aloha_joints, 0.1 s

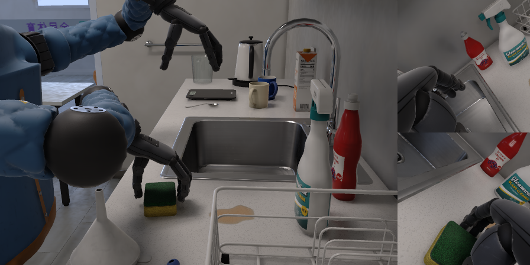R joints 89 2 -97 113 45 -94 101, 396 88 31, 0 0 -100, 98 18 0, 71, tips 17 3 124, 28 90 125, 6 90 125, -16 90 121. L joints 110 59 -70 126 81 -97 64, 447 246 270, 0 0 -100, -100 0 0, 96, tips 17 13 122, 29 -106 123, 6 -107 125, -18 -107 121. Torso joints 355. Camera 547 -641 403, -9 95 -31, 100 9 -1
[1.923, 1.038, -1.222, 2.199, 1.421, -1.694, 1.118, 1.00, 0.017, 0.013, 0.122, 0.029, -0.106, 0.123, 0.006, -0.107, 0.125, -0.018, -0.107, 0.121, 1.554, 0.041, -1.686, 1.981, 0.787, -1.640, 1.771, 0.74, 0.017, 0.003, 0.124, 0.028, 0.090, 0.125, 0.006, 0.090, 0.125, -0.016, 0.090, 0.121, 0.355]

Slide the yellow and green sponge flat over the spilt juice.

[1.924, 1.038, -1.221, 2.198, 1.422, -1.694, 1.118, 1.00, 0.017, 0.013, 0.122, 0.029, -0.106, 0.123, 0.006, -0.107, 0.125, -0.018, -0.107, 0.121, 1.549, 0.041, -1.690, 1.980, 0.780, -1.637, 1.774, 0.60, 0.017, 0.012, 0.124, 0.028, 0.086, 0.125, 0.006, 0.085, 0.125, -0.016, 0.085, 0.121, 0.355]
